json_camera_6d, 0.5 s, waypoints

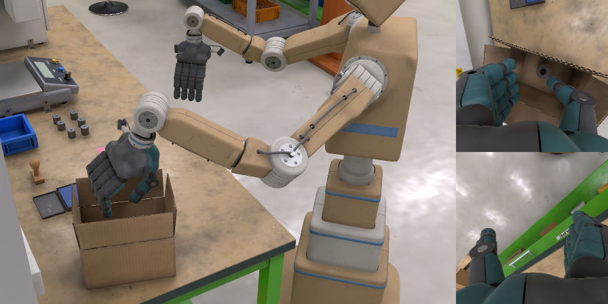R -129 -267 2247, -2 83 56, -25 53 -81, 156, tips 0 -96 181, 43 93 184, 14 93 184, -14 93 184, -43 93 184. L -270 109 1436, -38 75 55, 81 -2 58, 64, tips 0 46 180, 43 -43 184, 14 -43 184, -14 -43 184, -43 -43 184. Camera 1089, 2 -83 -55
{"right": {"position": [-0.129, -0.267, 2.247], "rotation": [0.968, 0.154, -0.199, -0.251, 0.534, -0.808], "gripper": 0.156, "thumb": [0.000, -0.096, 0.181], "index": [0.043, 0.093, 0.184], "middle": [0.014, 0.093, 0.184], "ring": [-0.014, 0.093, 0.184], "little": [-0.043, 0.093, 0.184]}, "left": {"position": [-0.270, 0.109, 1.436], "rotation": [-0.444, -0.663, 0.603, 0.813, -0.017, 0.581], "gripper": 0.064, "thumb": [0.000, 0.046, 0.180], "index": [0.043, -0.043, 0.184], "middle": [0.014, -0.043, 0.184], "ring": [-0.014, -0.043, 0.184], "little": [-0.043, -0.043, 0.184]}}

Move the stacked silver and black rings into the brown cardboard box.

{"right": {"position": [-0.129, -0.267, 2.247], "rotation": [0.968, 0.154, -0.198, -0.251, 0.534, -0.808], "gripper": 0.156, "thumb": [0.000, -0.096, 0.181], "index": [0.043, 0.093, 0.184], "middle": [0.014, 0.093, 0.184], "ring": [-0.014, 0.093, 0.184], "little": [-0.043, 0.093, 0.184]}, "left": {"position": [-0.263, 0.020, 1.378], "rotation": [-0.386, -0.658, 0.646, 0.814, 0.086, 0.575], "gripper": 0.064, "thumb": [0.000, 0.046, 0.180], "index": [0.043, -0.043, 0.184], "middle": [0.014, -0.043, 0.184], "ring": [-0.014, -0.043, 0.184], "little": [-0.043, -0.043, 0.184]}}
